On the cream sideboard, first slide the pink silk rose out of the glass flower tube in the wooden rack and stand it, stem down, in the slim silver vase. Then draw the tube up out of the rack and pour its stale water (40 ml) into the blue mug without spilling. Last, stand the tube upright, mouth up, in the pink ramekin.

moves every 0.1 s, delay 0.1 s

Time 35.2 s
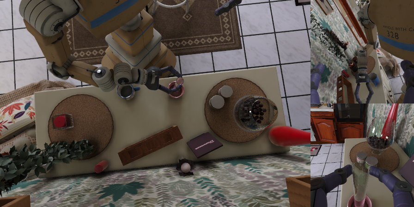C584 R525717295592539496496500400023t500478645i500517646e404709313 L538634337408529472486541590126t500575646i500426647e585625420

hold
R498501501500500501500
hold
hold
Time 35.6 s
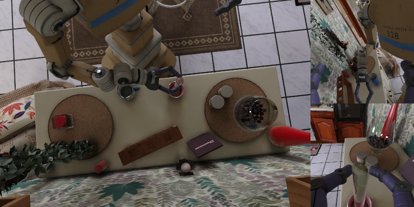C584 R524717295592539496496500400023t500478645i500517646e404709313 L538634337408529472486541590126t500575646i500426647e585625420

hold
hold
hold
hold
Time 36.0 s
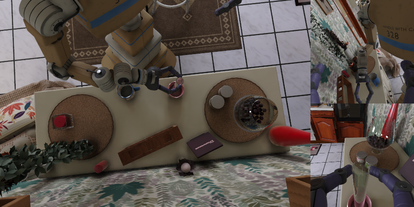C584 R524717295592539496496500400023t500478645i500517646e404709313 L538634337408529472486541590126t500575646i500426647e585625420

hold
hold
hold
hold
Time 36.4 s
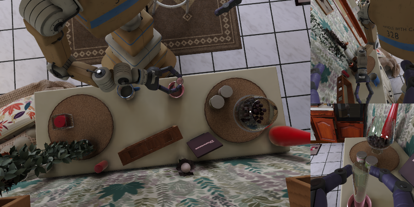C584 R524717295592540496496500400023t500478645i500517646e404709313 L538634337408529472486541590126t500575646i500426647e585625420

hold
hold
hold
hold
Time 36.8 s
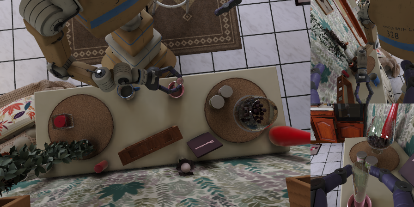C584 R524717295592540496496500400023t500478645i500517646e404709313 L538634337408529472486541590126t500575646i500426647e585625420

hold
hold
hold
R498509501500500499500
